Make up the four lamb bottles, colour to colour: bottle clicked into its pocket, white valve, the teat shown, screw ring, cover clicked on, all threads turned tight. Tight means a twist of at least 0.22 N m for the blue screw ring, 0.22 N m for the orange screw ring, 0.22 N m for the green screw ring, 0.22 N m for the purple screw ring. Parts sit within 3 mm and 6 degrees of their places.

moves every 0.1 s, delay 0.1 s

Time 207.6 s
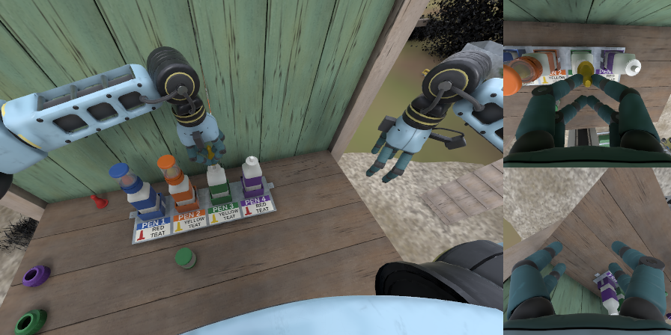C552 R581593329499600500452500412067t519458631i519542631m481542631r481458631e622560268 L472591333508599511596489525007t518512630i519488630m481494631r481506630e407544281

L500508496500500505500
L500511496
L500512497
L500512498
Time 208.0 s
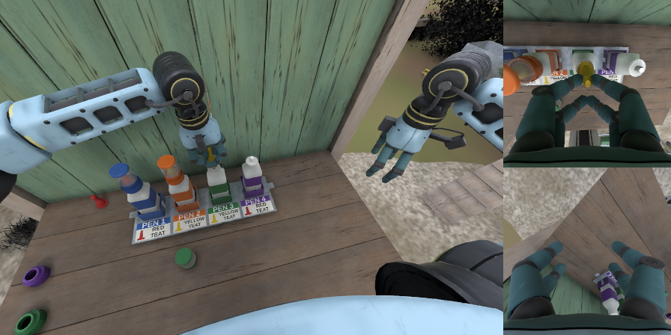C552 R581593329499600500452500412067t519458631i519542631m481542631r481458631e622560268 L472594332504599511597493525007t518512630i519488630m481494631r481506630e408545281

L499512498
L499510498
L499509499
hold
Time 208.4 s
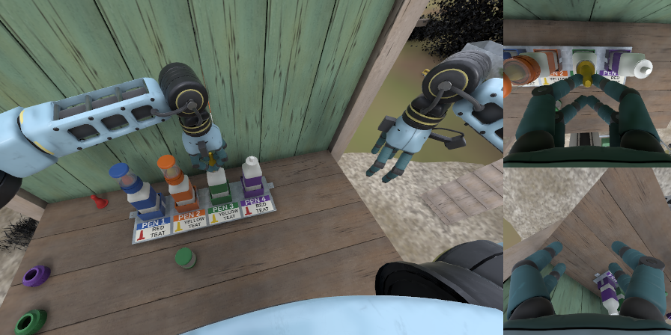C552 R581593329499600500452500412067t519458631i519542631m481542631r481458631e622560268 L472598332503599511597494525008t518512631i519488631m481494631r481506630e408546281

hold
hold
Lt500496499i500508497m500507497r500493497
L499498499t500499500i500503499m500502499r500498499
Lt500501500i500499500m500499500r500501500
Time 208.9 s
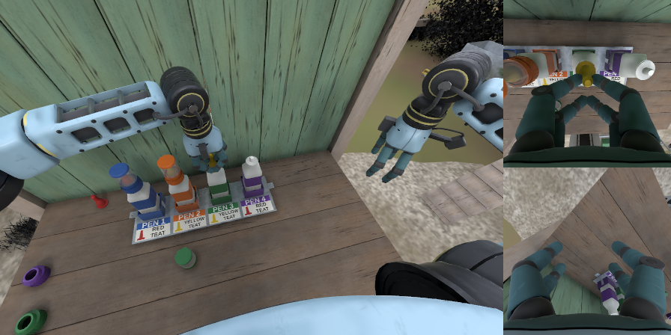C552 R581593329499600500452500412067t519458631i519542631m481542631r481458631e622560268 L472599332504599511597494525009t518513631i519487631m481494631r481506631e408547282

L499497499t500503500i500497500m500497500r500503500
L500489498t500505500i500495500m500495500r500505500
L499479498t500510500i500490500m500486500r500513500
L497468497t500506500i500494500m500487500r500512500
